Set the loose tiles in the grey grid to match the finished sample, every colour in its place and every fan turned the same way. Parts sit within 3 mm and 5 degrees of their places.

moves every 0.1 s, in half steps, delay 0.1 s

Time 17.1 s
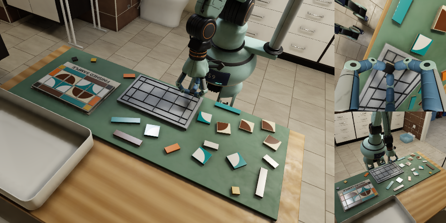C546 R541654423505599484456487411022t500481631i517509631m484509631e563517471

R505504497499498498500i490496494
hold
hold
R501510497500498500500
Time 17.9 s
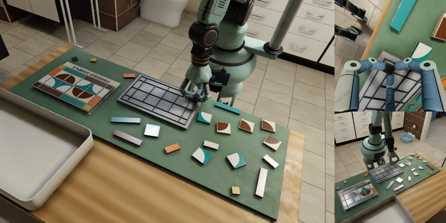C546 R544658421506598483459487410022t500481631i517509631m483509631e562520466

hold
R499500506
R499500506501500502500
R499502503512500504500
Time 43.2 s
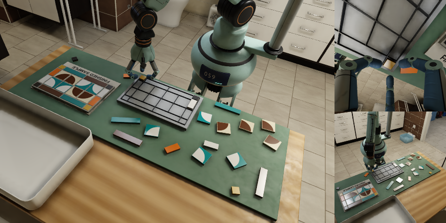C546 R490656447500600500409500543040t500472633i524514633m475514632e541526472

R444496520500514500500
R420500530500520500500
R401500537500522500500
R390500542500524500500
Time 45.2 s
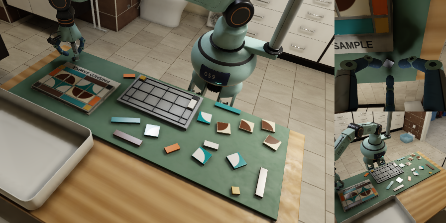C546 R414659476500600500448500585040t500472633i524514633m475514632e496571487

R500526500500496500500
R500516500
R500508500
hold
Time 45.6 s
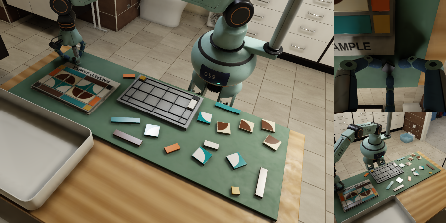C546 R414664476500600500446500584040t500472633i524514633m475513632e496573487

Rm500501500
hold
R500500500t500505500i496498500m504498500
R500498500
Rt500505500i496498500m504498500
R500498500t500503500i496497500m504498500
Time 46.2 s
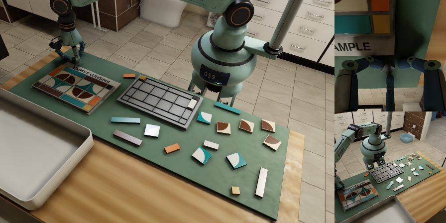C546 R414664476500600500446500584033t500476633i521512633m479512632e496573487

R500498500t500503500i496497500m504498500
Rt500503500i496497500m504498500
Rt500503500i496498500m504498500
Rt500499500i499500500m501500500
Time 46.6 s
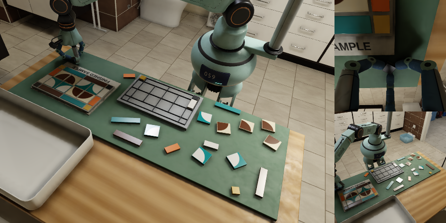C546 R414663476500600500446500584026t500479633i518510633m482511633e496573487

Rt500502498i495498497m504497497
Rt500505496i491495494m508495494
Rt500508495i489494492m511494492
Ri490495494m510495494
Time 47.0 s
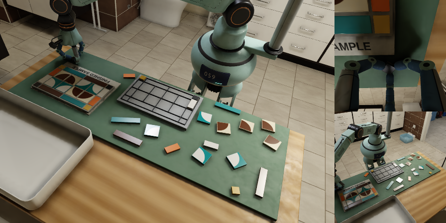C546 R414663476500600500446500584023t500480632i516509632m483509632e496573487

Rt500506497i491495494
hold
hold
R500496500
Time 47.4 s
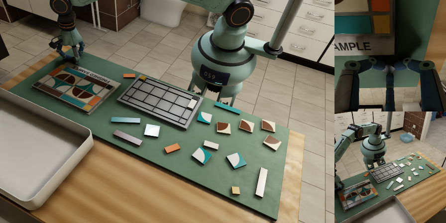C546 R414663476500600500446500584022t500480632i516509632m483509631e496573487

R500490500
R500480500
R502474499
R511466491500496500500
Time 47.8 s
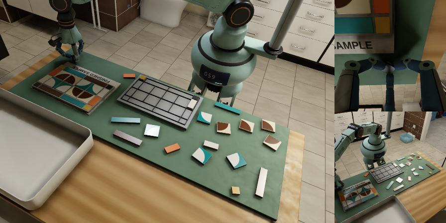C546 R414660476500600500446500584022t500480632i516509632m483509631e496572487

R522462479499492503500
R544468457499488503500
R566480439499482506500
R582490424499478506500
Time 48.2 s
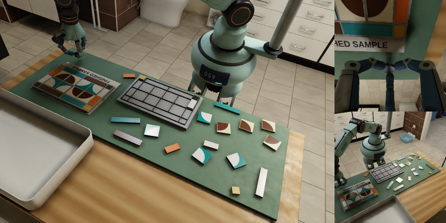C546 R421654469498600499440499580022t500480632i516509632m483509631e501562484

R591496416499478506500
R595498411500478507500
R592498413500478507500
R592500413499478506500
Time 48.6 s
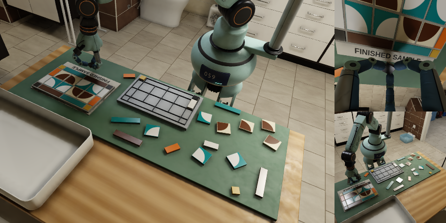C546 R443652448491600498426495567022t500480632i516509632m483509631e518543473

R595502411499478506500
R595500411500478507500
R594500412500476507500
R585500420500478507500
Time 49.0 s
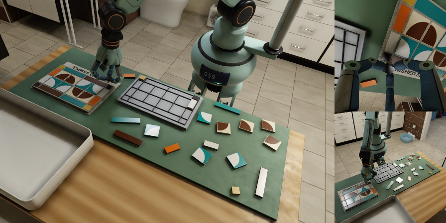C546 R464653429486599496416490553022t500480632i516509632m483509631e531535465

R571502433499480506500
R551510452499486503500
R532516471501490502500
R515514486
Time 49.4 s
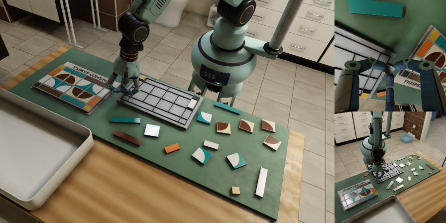C546 R476654418483598494411487543022t500480632i516509632m483509631e537534461

R504504495
hold
hold
R498512501500494500500
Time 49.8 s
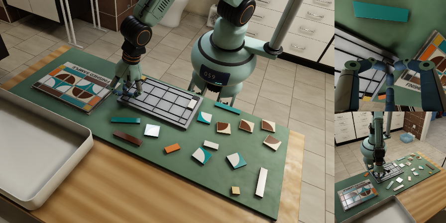C546 R476655417483598494410487542022t500480632i516509632m483509631e537534460

R498522501501490502500
R498520501
R500510500
R503504501
